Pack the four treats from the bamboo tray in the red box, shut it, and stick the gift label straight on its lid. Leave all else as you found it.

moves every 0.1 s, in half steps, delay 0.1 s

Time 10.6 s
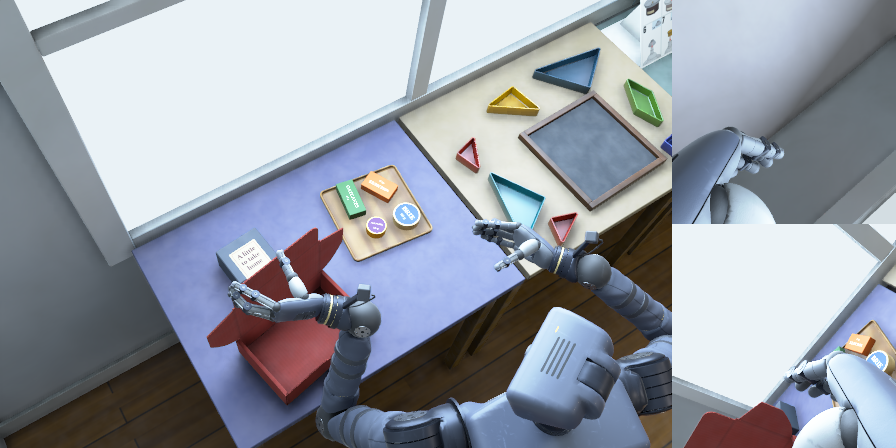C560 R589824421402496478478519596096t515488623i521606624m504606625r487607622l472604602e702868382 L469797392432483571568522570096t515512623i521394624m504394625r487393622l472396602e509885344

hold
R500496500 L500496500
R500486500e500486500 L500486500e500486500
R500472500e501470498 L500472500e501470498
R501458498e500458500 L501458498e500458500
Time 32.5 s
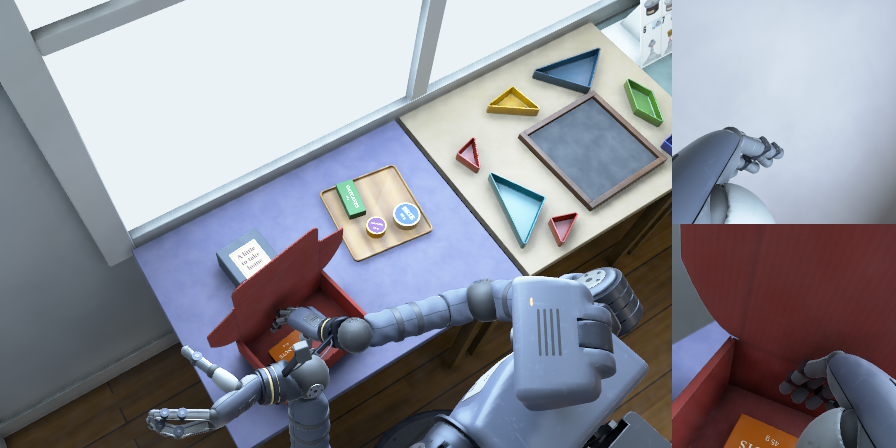C560 R481882388464592486436486576077t515501625i521593626m504593625r487594622l472595607e591850401 L442764328407483532528522594096t515512623i521394624m504394625r487393622l472396602e499852304

R550448529509494490500i500501500e519486546
R574468545516490484500
R583482555516488482500
R583488561517488480500
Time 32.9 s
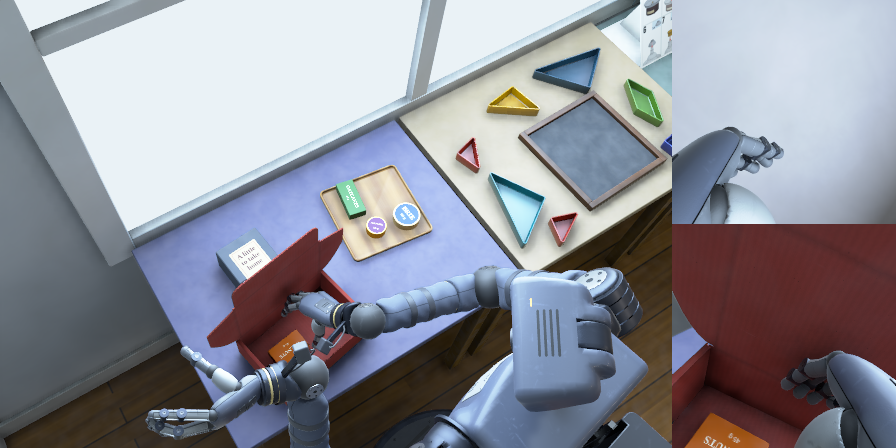C560 R491871394471595492432485572085t515497625i521596626m504596625r487597622l472596607e595848409 L441764328407483532528522594096t515512623i521394624m504394625r487393622l472396602e499852304

R582492565519490481500e559480559
R579494566519490481500e559474559
R577498567519488481500e560472553
R574498570519488481500e562468550
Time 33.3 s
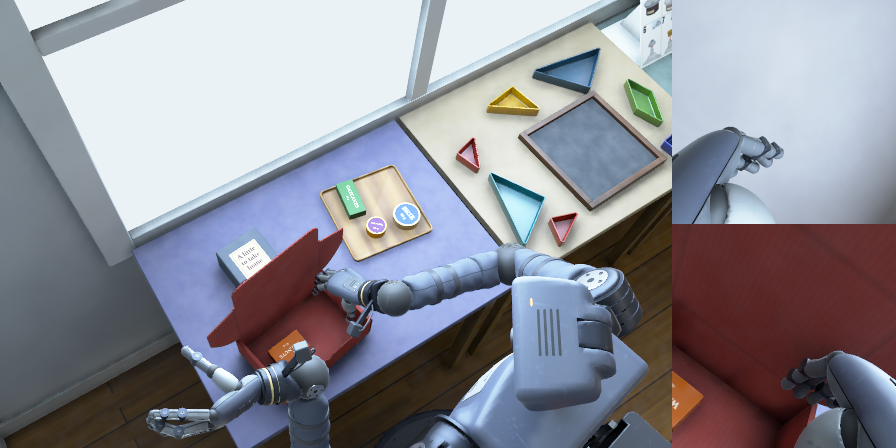C560 R509869408484599504425486564085t515497625i521597626m504596625r487597621l472596607e608844422 L442764328407483532528522594096t515512623i521394624m504394625r487393622l472396602e499852304

R570500575517488480500
R567504577517488480500
R564506580519488481500
R561508583518490483500
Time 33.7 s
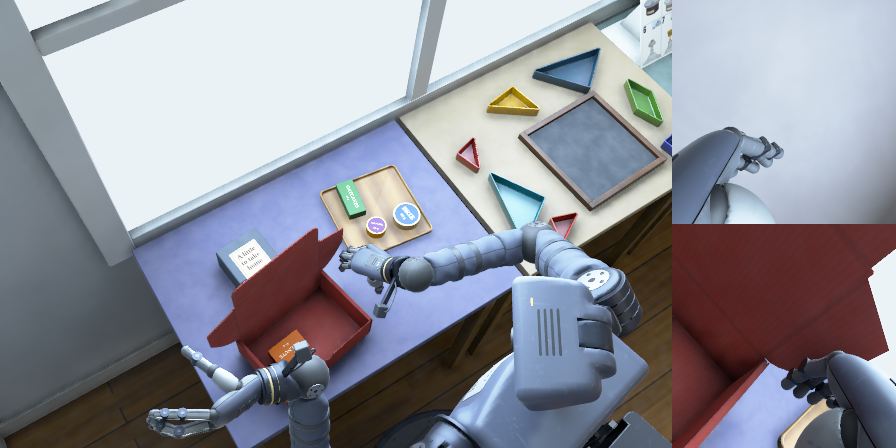C560 R525869424498599516417489555085t515497625i521597626m504596625r487597621l472596607e621837431 L442764328407483532528522594096t515512623i521394624m504394625r487393622l472396602e499852304

R559510584518490483500e557458531
R556512586518490483500e552456528
R554514587517488480500
R551516588517488480500
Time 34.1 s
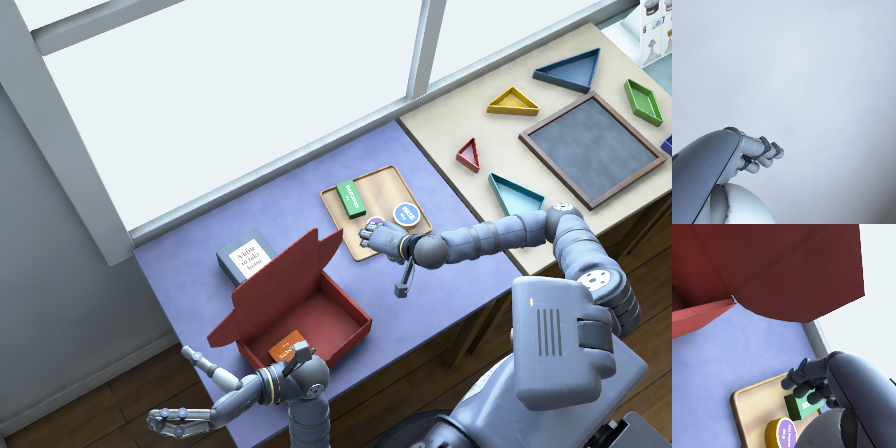C560 R538871443508595530412493547085t515497625i521597626m504596625r487597621l472596607e634829438 L442764328407483532528522594096t515512623i521394624m504394625r487393622l472396602e499852304

R547520589516490482500
R544520590518490485500
R540520589516490484500
R537520581515490486500
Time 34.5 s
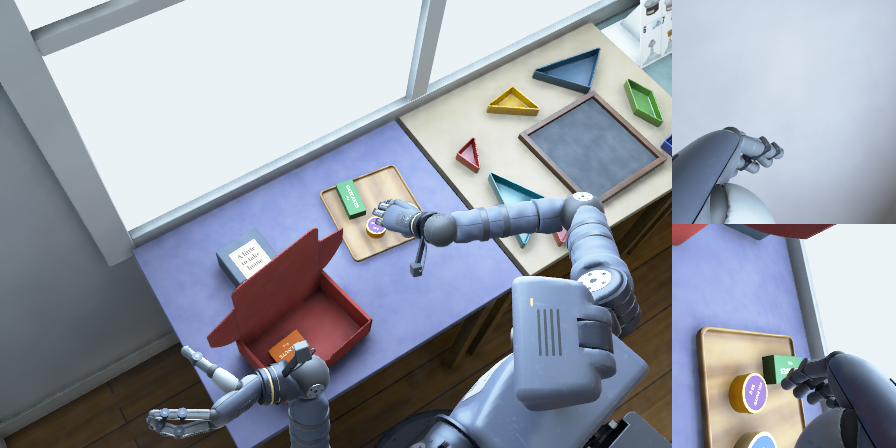C560 R549875463518589543408500539085t515497625i521597626m504596625r487597621l472596607e642822440 L442764328407483532528522594096t515512623i521394624m504394625r487393622l472396602e499852304

R526516561512492489500
R517510539506496494500
R507504517503498497500
hold
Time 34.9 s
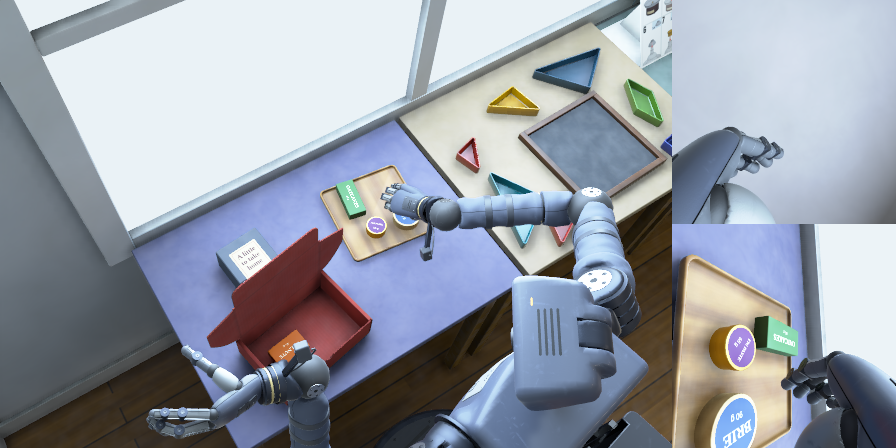C560 R555878477523583551406505534085t515497625i521597626m504596625r487597621l472596607e645819441 L442764328407483532528522594096t515512623i521394624m504394625r487393622l472396602e499852304

hold
R500506500
R499514502
R501528504e494504498
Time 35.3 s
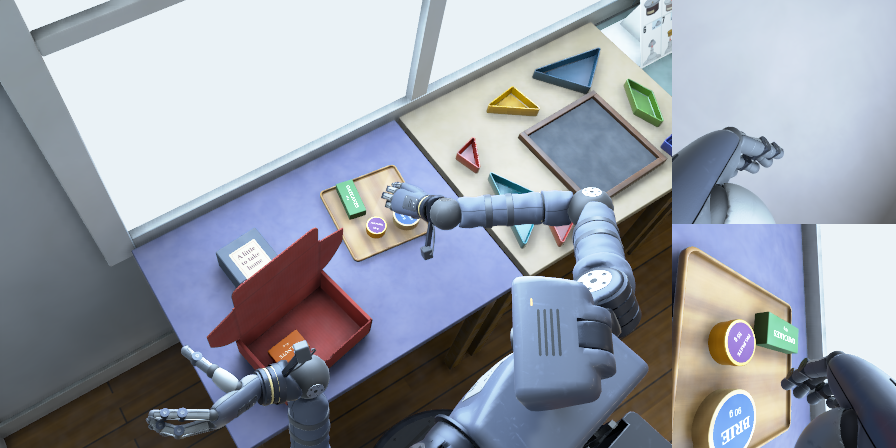C560 R555879478523583552406505534085t515497625i521597626m504596625r487597621l472596607e645819441 L442764328407483532528522594096t515512623i521394624m504394625r487393622l472396602e499852304

R500540506
R501546504
R501546503
R501536503
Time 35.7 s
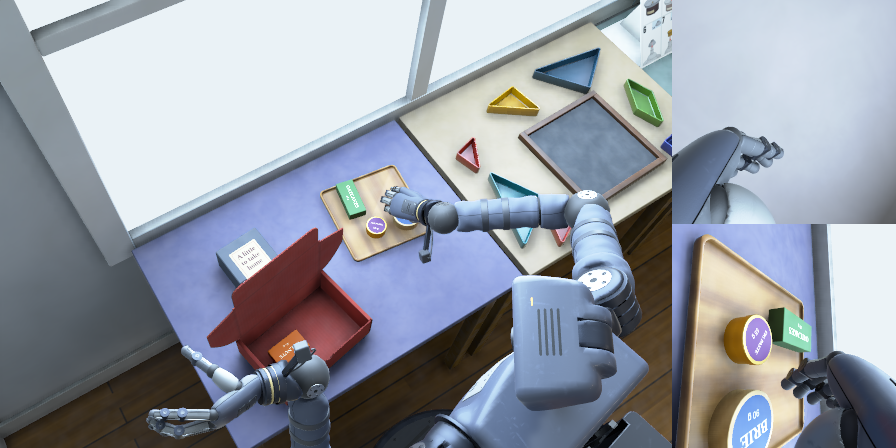C560 R555888479523583551406505534085t515497625i521597626m504596625r487597621l472596607e643823439 L442764328407483532528522594096t515512623i521394624m504394625r487393622l472396602e499852304

R500526500
R500518500
R500510500
R500504500
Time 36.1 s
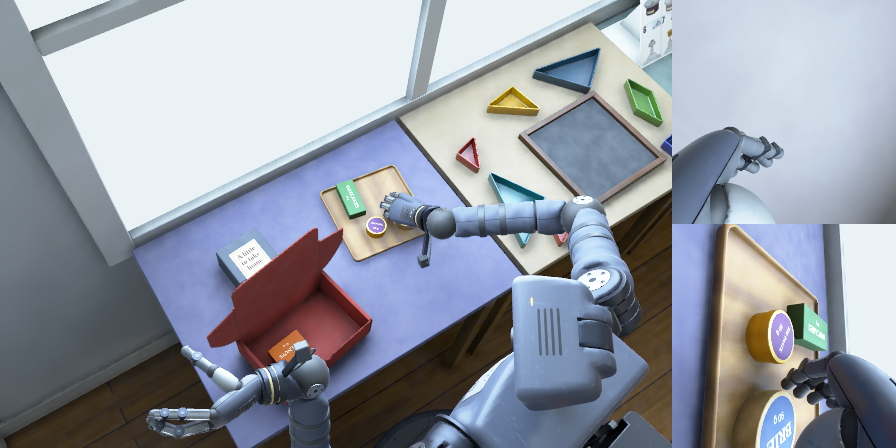C560 R555893479523583551406505534085t515497625i521597626m504596625r487597621l472596607e643825438 L442764328407483532528522594096t515512623i521394624m504394625r487393622l472396602e499852304

hold
hold
Rt500503500i500496500m500496500r500496500l500496502
Rt500504500m500495500r500495500l500495502
Ri500496500m500495500r500495500l500495502
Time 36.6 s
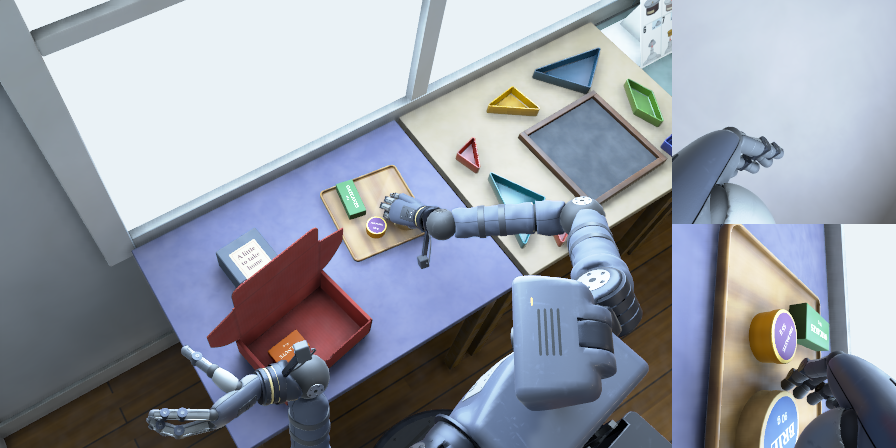C560 R555894479523583551406505534081t515499625i521594626m504595625r487595621l473594608e643825438 L442764328407483532528522594096t515512623i521394624m504394625r487393622l472396602e499852304

Rt500504500i500496500m500495500r500495500l500495501
Ri500496500m500495500r500495500l500495500
Rt500503500i500496500m500495500r500495500l500496500
Rt500503500i500496500m500495500r500495500l500496500
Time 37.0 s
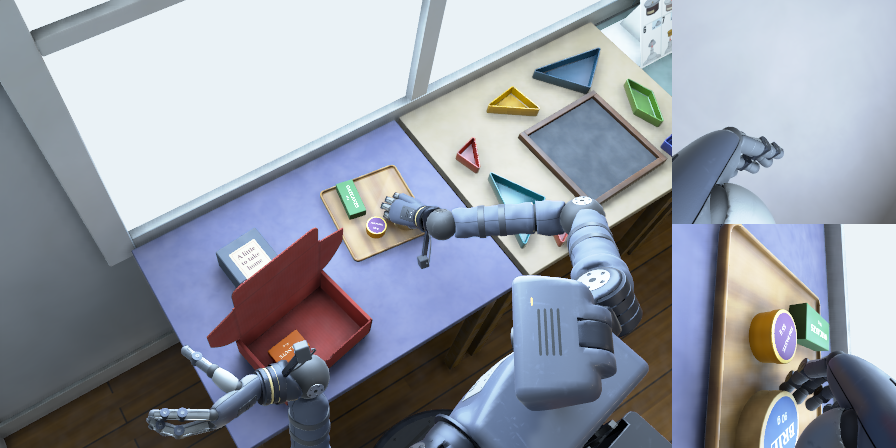C560 R555894479523583551406505534070t515503625i521589625m504588625r487588621l473586609e643825438 L442764328407483532528522594096t515512623i521394624m504394625r487393622l472396602e499852304

Rt500503500i500495500m500495500r500495500l500495500
Rt500499500m500501500r500495500l500495500
Rt500503500i500499500m500499500l500501500
Rt500509500i500498500
Rt500514500i500496500m500497500
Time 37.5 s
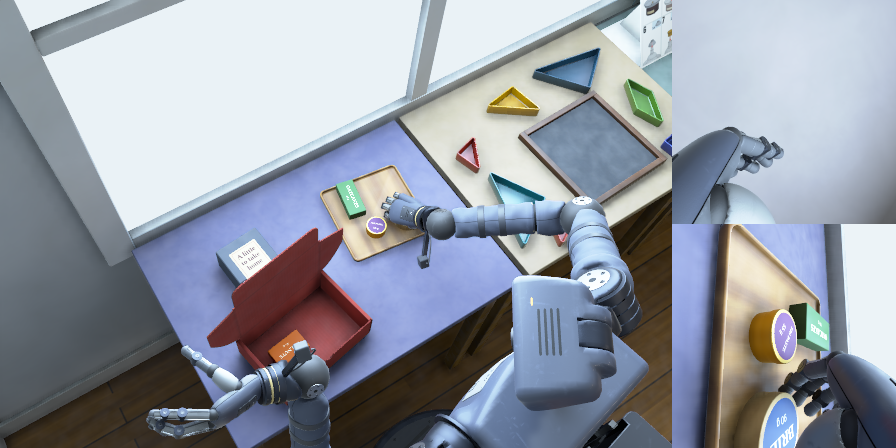C560 R555894479523583551406505534069t515503625i521587625m504586625r487582621l473582609e643825438 L442764328407483532528522594096t515512623i521394624m504394625r487393622l472396602e499852304

Rt500512500
Rt500512500i500493500m500495499r500498500l500498500
Rm500494499
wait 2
R500488500
R501472498
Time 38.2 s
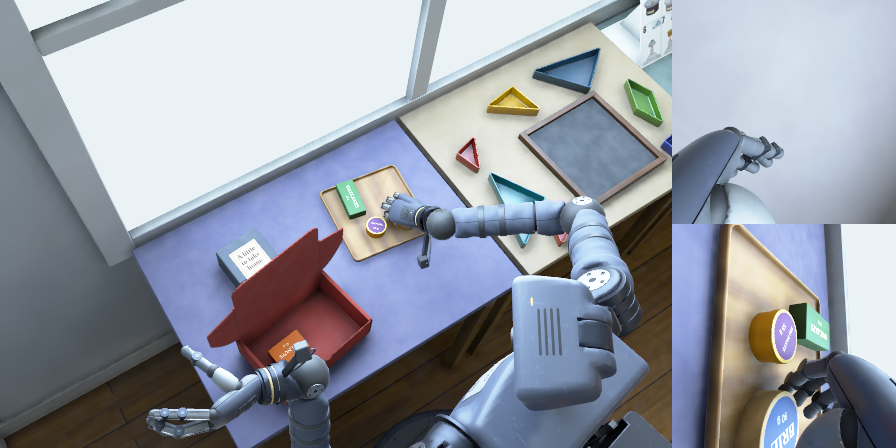C560 R555894479523583551406505534067t515505625i521587625m504586625r487580621l473582609e643825438 L442764328407483532528522594096t515512623i521394624m504394625r487393622l472396602e499852304

R499448497
R497432491500498500500
R486428466500492500500
R476438438500486500500e503480511
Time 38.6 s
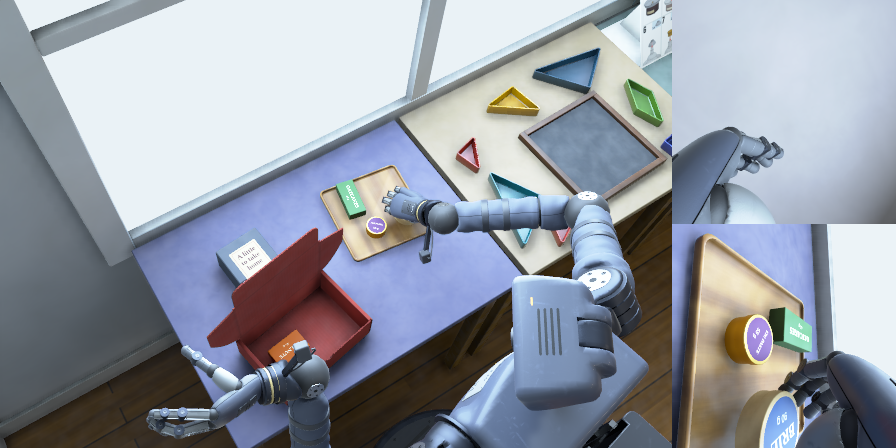C560 R555884478522583552406505533067t515505625i521587625m504586625r487580621l473582609e645821440 L442764328407483532528522594096t515512623i521394624m504394625r487393622l472396602e499852304

R468452418500480500500
R462462410500478500500
R458470404500476500500
R455472405500476500500
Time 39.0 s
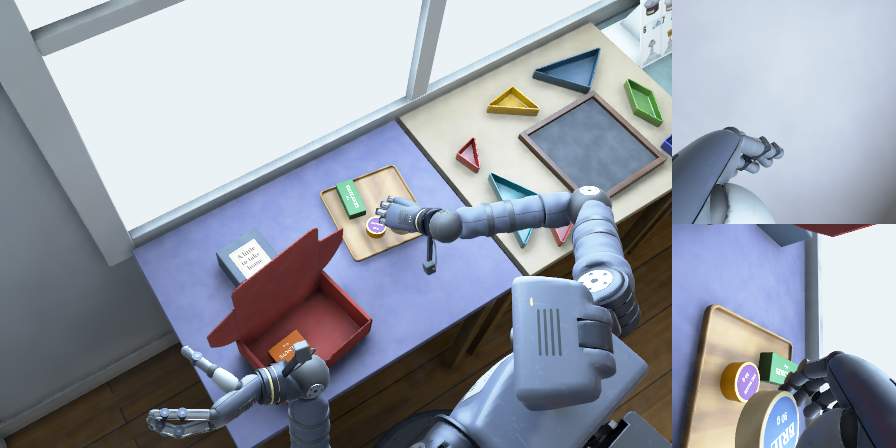C560 R548873462515583554402505520066t515505625i521587625m504586625r487580621l473582609e644819442 L442764328407483532528522594096t515512623i521394624m504394625r487393622l472396602e499852304

R452474409500474500500
R448474409498474499500e451510503
R445478411498474499500e442510502
R443480412500474500500e435514498
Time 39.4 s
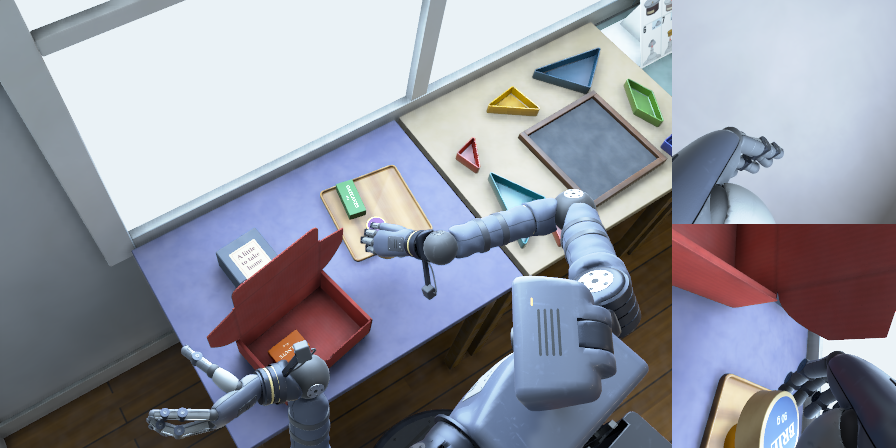C560 R538867442505583556400505501066t515505625i521587625m504586625r487580621l473582609e635822442 L442764328407483532528522594096t515512623i521394624m504394625r487393622l472396602e499852304

R440484413500474500500e430516494
R437484416500474500500
R434488419500472500500
R429490422500472500500
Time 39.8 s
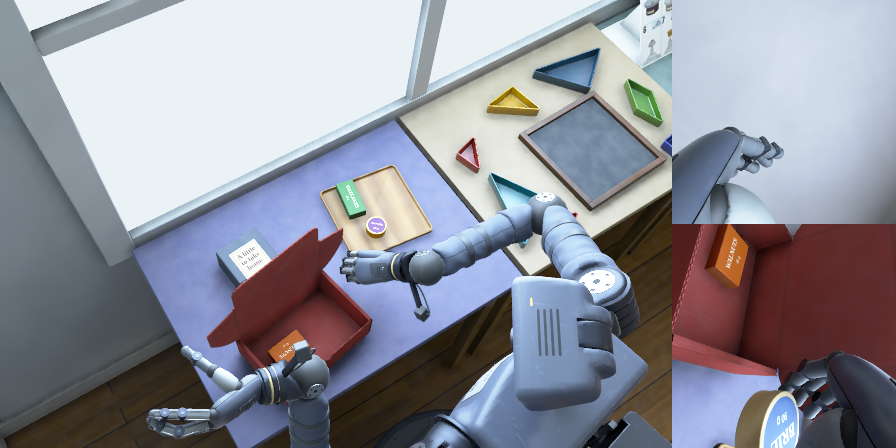C560 R524863423494583556402505482066t515505625i521587625m504586625r487580621l473582609e620825441 L442764328407483532528522594096t515512623i521394624m504394625r487393622l472396602e499852304

R426492425498472499500
R423496426498472499500
R421500432500472500500e421494476
R418502435499474502500e422490475
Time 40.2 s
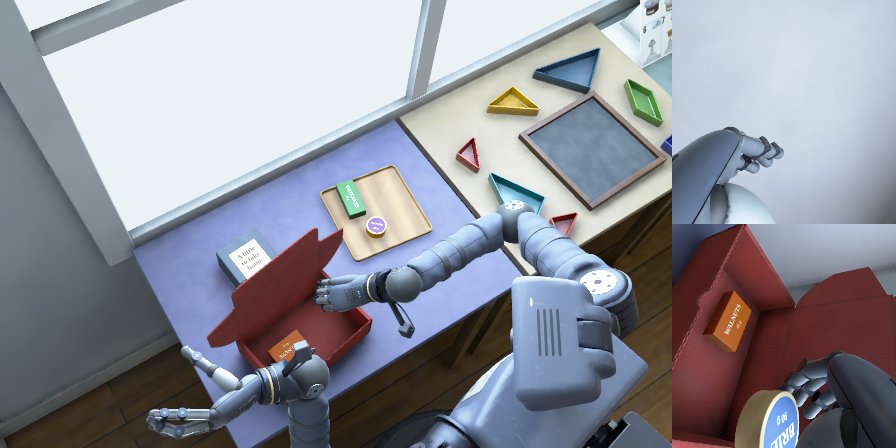C560 R508862407483583553408506462066t515505625i521587625m504586625r487580621l473582609e603827436 L442764328407483532528522594096t515512623i521394624m504394625r487393622l472396602e499852304

R415504439499474502500
R416508443499472502500
R421522451500474500500
R433540459500480500500
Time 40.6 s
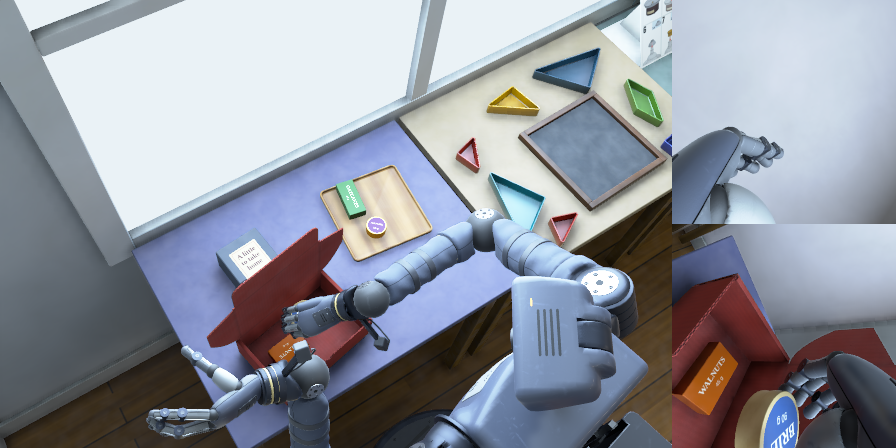C560 R487863392471583548419506442066t515505625i521587625m504586625r487580621l473582609e583824428 L441764328407483532528522594096t515512623i521394624m504394625r487393622l472396602e499852304

R457558476499488502500
R482572490499494502500
R498578499
R502574501
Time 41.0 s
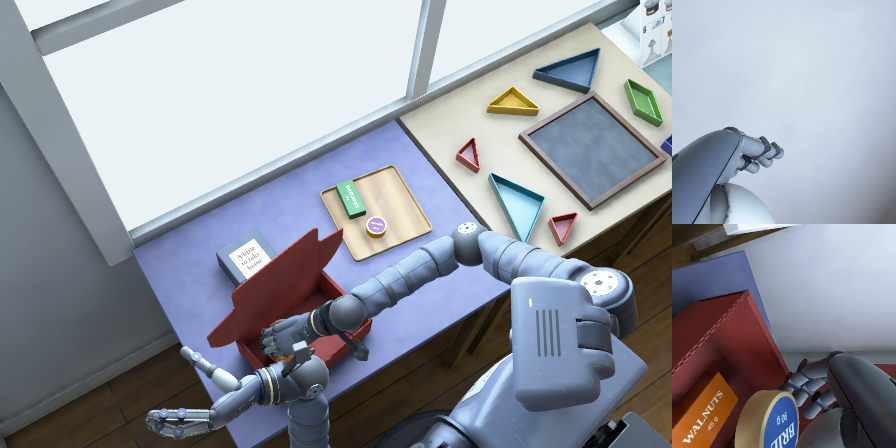C560 R479874387468583546424506436066t515505625i521587625m504586625r487580621l473582609e580828422 L441764328407483532528522594096t515512623i521394624m504394625r487393622l472396602e499852304

R502556501
R502534501
R502518501
R502510501
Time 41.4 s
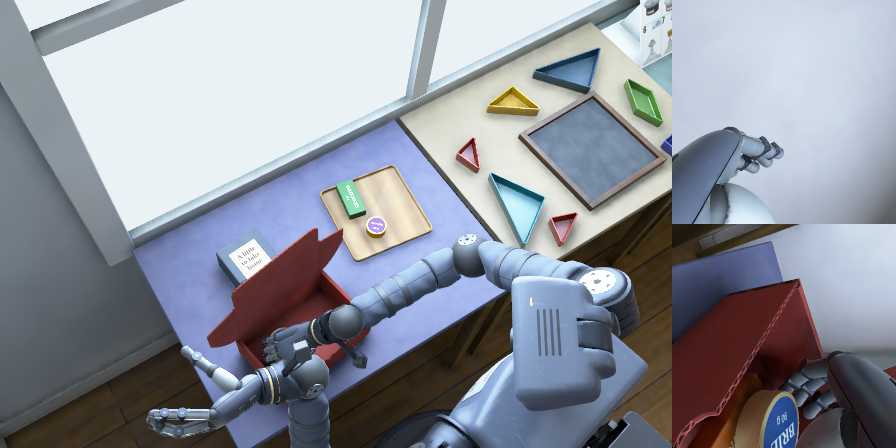C560 R479887387467583546424505436066t515505625i521587625m504586625r487580621l473582609e581833419 L441764328407483532528522594096t515512623i521394624m504394625r487393622l472396602e499852304

hold
hold
hold
R497498501t500506500i499496500m500497500
Rt500499500i500499500m500499500
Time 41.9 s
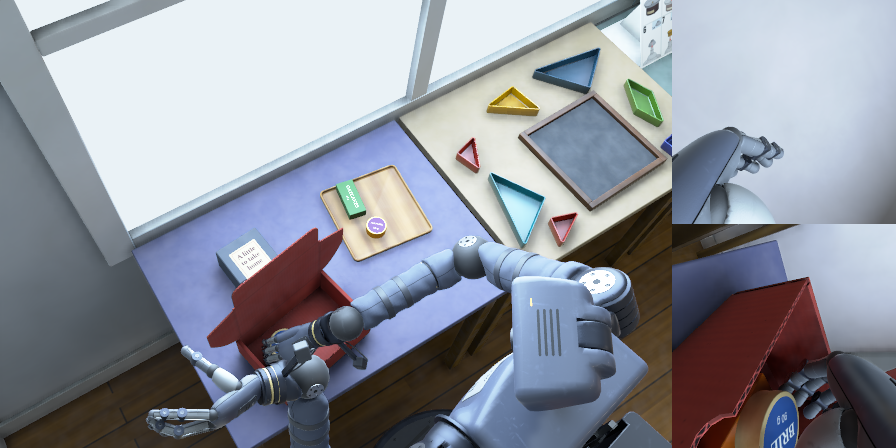C560 R479888387467583546424505436067t515505625i521587625m504586625r487580621l473582609e582833418 L441764328407483532528522594096t515512623i521394624m504394625r487393622l472396602e499852304

Rt500498500i500502500m500502500r500502500l500502500
R500498500t500498500i500503500m500503500r500503500l500503500
R500490500t500497500i500505500m500505500r500505500
R500480500t500494500i500507500m500508500r500511500l500508499
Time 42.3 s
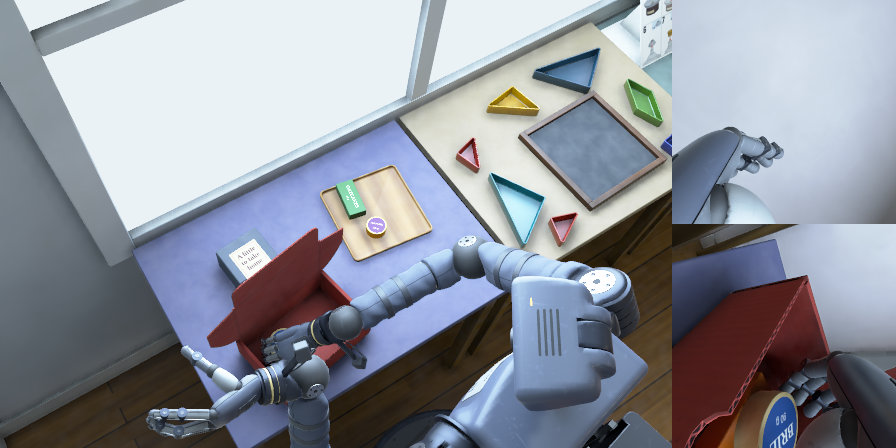C560 R479888388467583546424505436071t515502624i521589625m504588625r487582621l473584609e581833418 L442764328407483532528522594096t515512623i521394624m504394625r487393622l472396602e499852304

R500464500t500496500i500506500m500507500r500513500l500510498
R502454501
R502460501r500505500l500506498
R499474502e495484509
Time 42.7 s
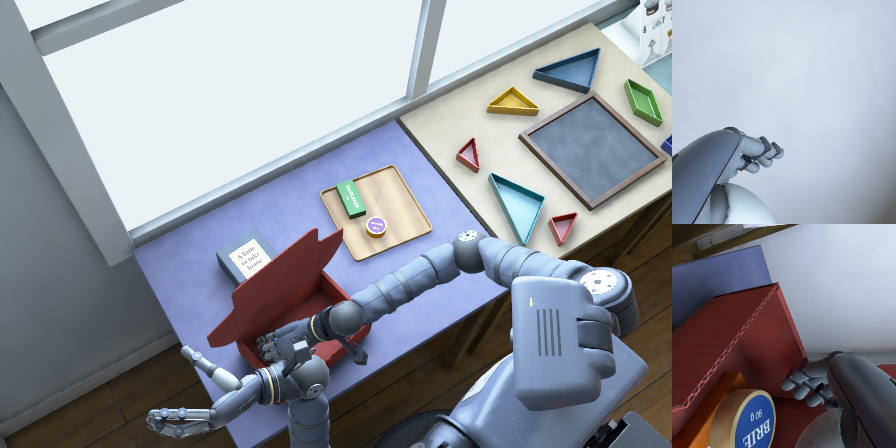C560 R479880388467583546424505436083t515498624i521596625m504596625r487595622l473595607e581831420 L442764328407483532528522594096t515512623i521394624m504394625r487393622l472396602e499852304

R500488500e496490505
Re499496502
hold
hold
R501488503t500504500i500496500m500496500r500496500l499496502
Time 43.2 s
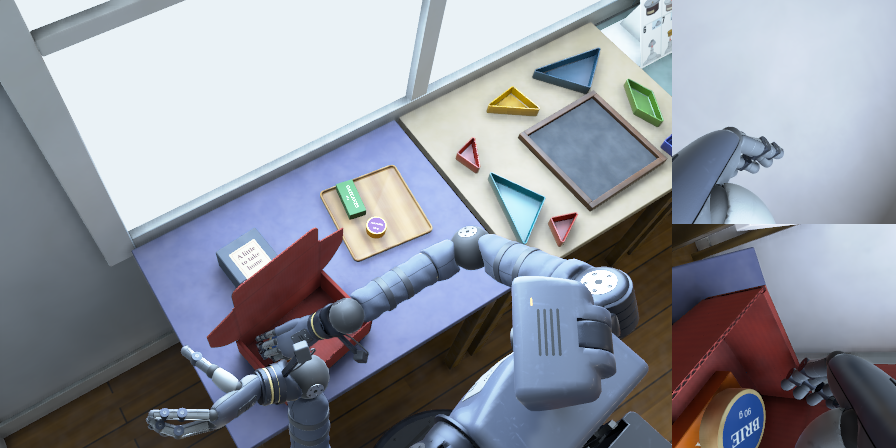C560 R479877388467583546424505436083t515498624i521596625m504596625r487596622l473596607e580829422 L442764328407483532528522594096t515512623i521394624m504394625r487393622l472396602e499852304

R508476507500502500500t500512500i500488500m500488500r500488500l499491503
R535474522499504502500t500503500i500499500m500499500r500494500l499496501
R563480539499504502500t500506500i500498500m500499500r500495500l500497501
R581488554501506503500t500502500i500497500m500497500r500497500l500501499
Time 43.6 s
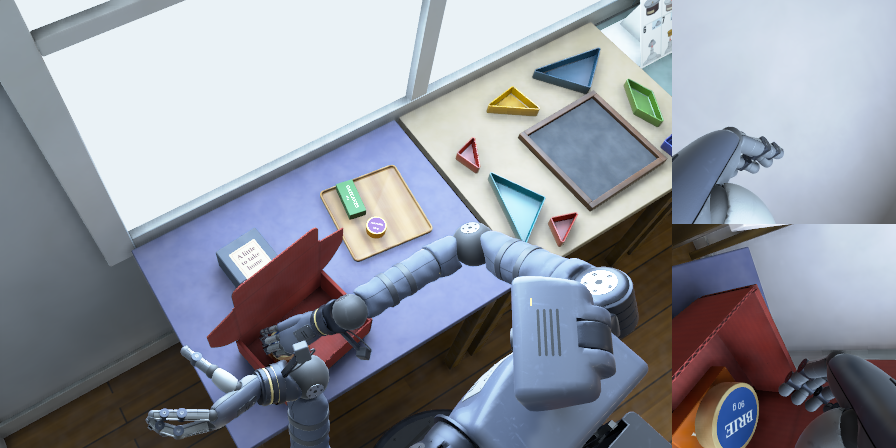C560 R482874390467582546423505437068t515506625i521588626m504588625r487588622l473587610e583828425 L441764328407483532528522594096t515512623i521394624m504394625r487393622l472396602e499852304

R588490558501506503500t500504500i500496500m500495500l500500499
R590494561499508502500t500503500i500496500m500495500l499500499
R586496564499508502500i500499500m501500500r500499500l499501499e596486542
R581498568501508503500t500507500i500497500m500499500l499503499e595480537
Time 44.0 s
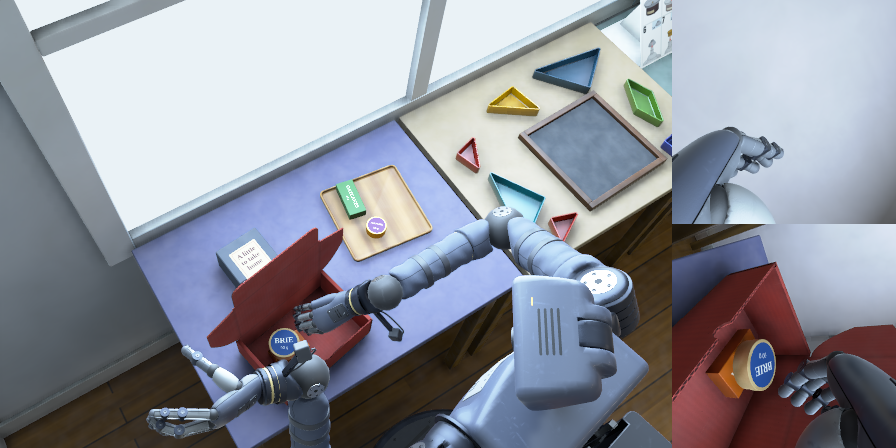C560 R500871402468582548420503440063t515508625i521587626m504586625r487585622l474584611e602828435 L442764328407483532528522593096t515512623i521394624m504394625r487393622l472396602e499852304

R579500572499508502500t500501500i500499500
R576502575500508500500t500505500i500497500m500497500
R573504579500510500500t500498500i500499500m500498500
R565506584500510500500t500498500
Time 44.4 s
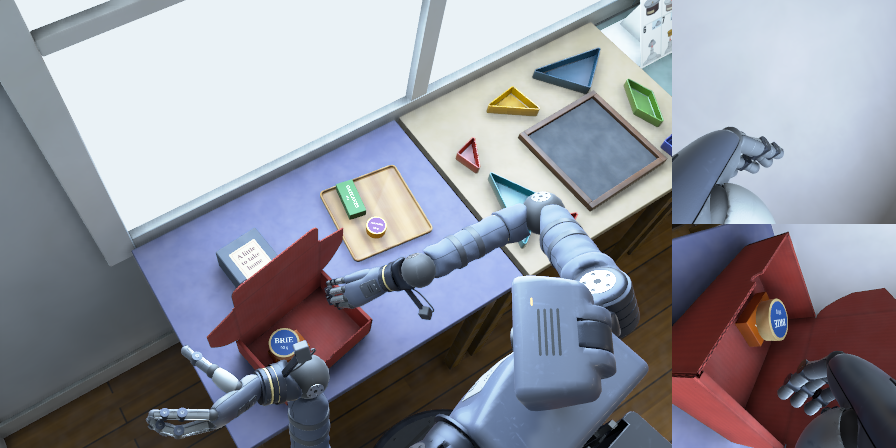C560 R519871420469581550416502446057t515513625i521584626m504584625r487585622l474583611e628822442 L442764328407483532528522593096t515512623i521394624m504394625r487393622l472396602e499852304

R557508588500510500500
R547508595501510498500
R537510598501512498500
R525512603501512498500
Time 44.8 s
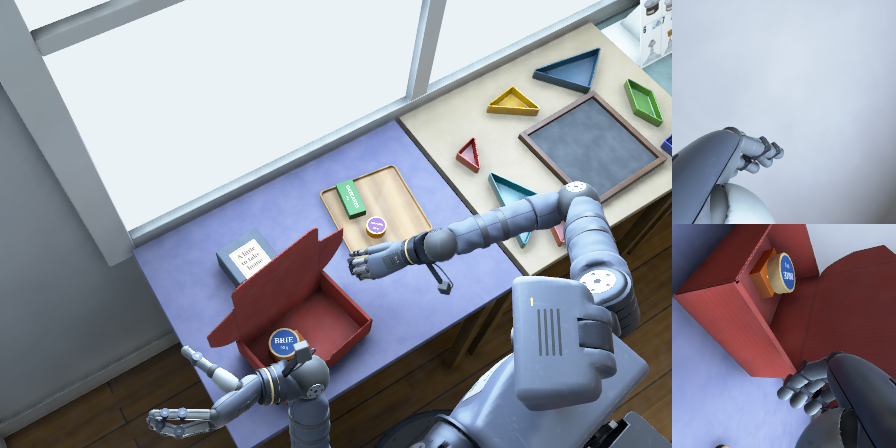C560 R530873436473581552413502451058t515510625i521583626m504584625r487585622l474583611e639816444 L442764328407483532528522594096t515512623i521394624m504394625r487393622l472396602e499852304

R512514605501512498500
R495514606501512498500e483476513
R482514606499512496500
R468510603499510496500
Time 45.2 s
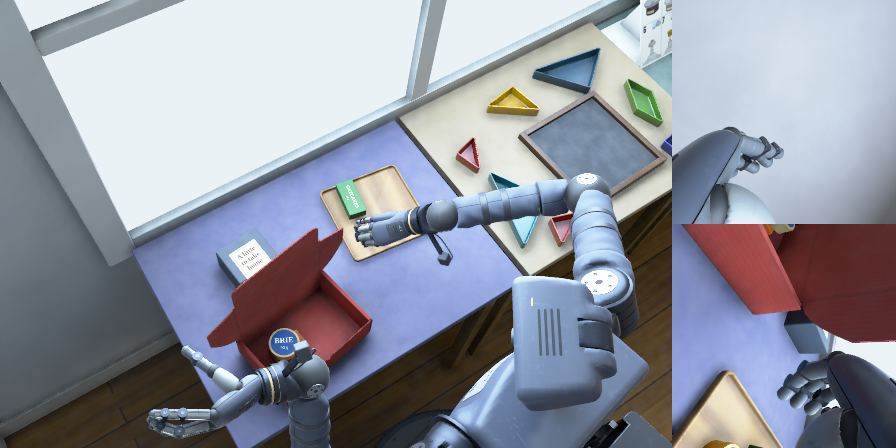C560 R534876459479581554409503460059t515510625i521583626m504584625r487585622l474583611e641811446 L442764328407483532528522594096t515512623i521394624m504394625r487393622l472396602e499852304

R460510596499510496500
R454510590501510496500
R451508581501510496500
R461506561
